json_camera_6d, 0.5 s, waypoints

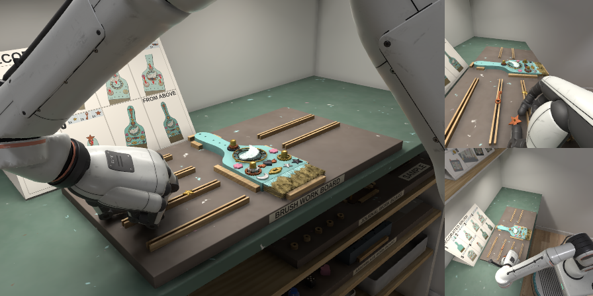R -147 106 707, -7 63 77, 95 -20 25, 11, tips 24 43 155, 25 87 157, 9 62 93, -14 58 84, -30 57 76. Base. Camera 1205, -4 -91 -41
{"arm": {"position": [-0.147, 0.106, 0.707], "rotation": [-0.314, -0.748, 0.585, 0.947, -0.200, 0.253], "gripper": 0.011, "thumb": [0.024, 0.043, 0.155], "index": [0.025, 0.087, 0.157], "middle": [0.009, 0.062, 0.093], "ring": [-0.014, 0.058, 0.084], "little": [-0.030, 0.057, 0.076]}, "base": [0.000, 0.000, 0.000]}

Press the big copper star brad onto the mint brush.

{"arm": {"position": [-0.148, 0.102, 0.706], "rotation": [-0.313, -0.749, 0.584, 0.947, -0.198, 0.253], "gripper": 0.006, "thumb": [0.024, 0.046, 0.154], "index": [0.026, 0.084, 0.156], "middle": [0.009, 0.062, 0.096], "ring": [-0.014, 0.059, 0.085], "little": [-0.030, 0.058, 0.077]}, "base": [0.000, 0.000, 0.000]}
